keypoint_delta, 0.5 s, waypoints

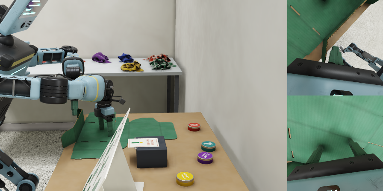R -180 567 1378, 1 100 0, 51 0 -86, 83. L -349 530 1518, 8 88 -47, -82 -22 -54, 0. Base. Camera 582, 0 28 96, 100 1 0

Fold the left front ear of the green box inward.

R498514500496500503501500495 L517518532503498498493503506 B500500500
